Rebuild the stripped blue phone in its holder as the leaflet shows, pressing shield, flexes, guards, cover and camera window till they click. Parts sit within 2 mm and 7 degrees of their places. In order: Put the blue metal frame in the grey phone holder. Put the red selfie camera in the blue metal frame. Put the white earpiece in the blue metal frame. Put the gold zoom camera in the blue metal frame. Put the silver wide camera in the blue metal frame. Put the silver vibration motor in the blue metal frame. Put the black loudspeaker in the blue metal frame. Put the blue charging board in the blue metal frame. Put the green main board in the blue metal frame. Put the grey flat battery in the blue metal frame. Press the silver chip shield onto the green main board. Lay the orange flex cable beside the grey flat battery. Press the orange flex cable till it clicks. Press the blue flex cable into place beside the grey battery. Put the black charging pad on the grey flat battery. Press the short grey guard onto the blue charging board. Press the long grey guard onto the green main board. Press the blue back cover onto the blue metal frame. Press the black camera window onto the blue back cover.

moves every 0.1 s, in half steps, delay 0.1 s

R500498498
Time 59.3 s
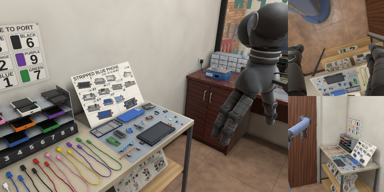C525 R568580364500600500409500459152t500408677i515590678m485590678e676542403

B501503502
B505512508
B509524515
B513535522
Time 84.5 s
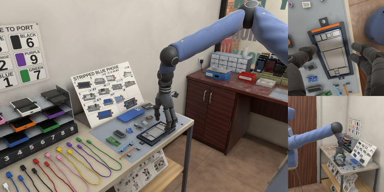C525 R526647477500600500544500410076t500444677i515542673m485542673e624518502

R516498507500518500500t500511494i500490490m500489490
R516498507500518500500t500512489i500490496m500490495
R516496507500518500500t500512485i500490499m500491499
R516498505500518498500t500512487i500487499m500487499
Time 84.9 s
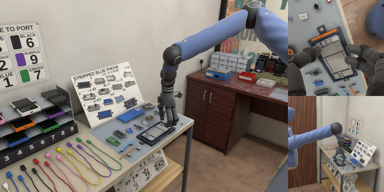C525 R529647478500600500532500405048t500458669i515529660m485529660e628519503

R516498505500518498500t500509492i500489500m500488500
R516498505500518500500t500507497i500495500m500495500
R516496507500518500500t500505500i500496500m500496500
R516498507500518500500t500505500i500498500
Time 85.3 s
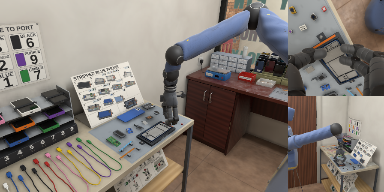C525 R533647480500600499519499402026t500470658i515518660m485518660e632520504

R514498507500518500500t500508500
R516498505502518500500t500507500
R516496505502518500500t500506500
R516496505500518498500t500505500e516502503
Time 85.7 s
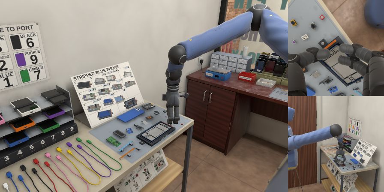C525 R536647482500600500505500400016t500478659i515516660m485516660e636521506

R516498507500518498500t500501499i500499499m500499499e514502503
R516498507500518500500t500504497i500496498m500496498e518506505
R516498507500518500500t500501500i500499500m500499500
R516498507500518500500t500504499i500498499m500498499
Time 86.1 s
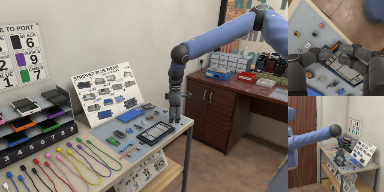C525 R539647484500600500492499400010t500482657i515514659m485514659e640522506

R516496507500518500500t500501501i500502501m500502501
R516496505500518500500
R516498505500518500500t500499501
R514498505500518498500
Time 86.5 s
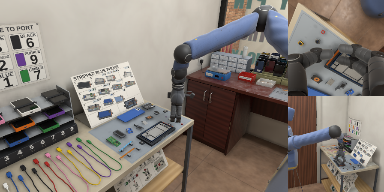C525 R543647486500600499478499402009t500483658i515515660m485515660e644523507

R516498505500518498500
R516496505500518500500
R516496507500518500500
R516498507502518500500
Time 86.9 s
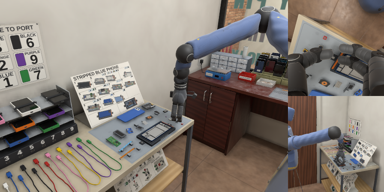C525 R546647488500600499465499406010t500483658i515515660m485515660e648524508

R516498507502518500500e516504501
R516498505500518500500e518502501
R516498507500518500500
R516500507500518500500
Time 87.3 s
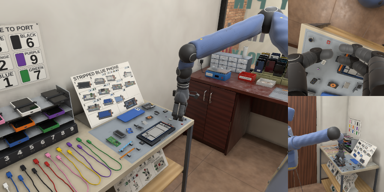C525 R550647489500600499453499412010t500483658i515515660m485515660e651525508

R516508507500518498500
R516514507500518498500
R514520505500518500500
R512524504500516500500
